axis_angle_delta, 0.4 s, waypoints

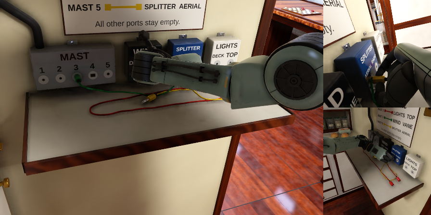R 759 -113 52, 67 -44 -59, -44 -88 16, 1, tips 15 42 127, 24 68 130, 8 55 75, -14 52 67. Camera 160 463 415, 65 -55 -52, -61 -79 6

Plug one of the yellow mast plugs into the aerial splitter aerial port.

position: 0.1 0.1 -0.1; rotation: 0.02 0.67 0.74 0.3; gripper: 0.0; thumb: 1.0 2.1 -1.0; index: 0.5 -2.1 -1.2; middle: 0.0 0.0 0.1; ring: 0.0 0.0 -0.1
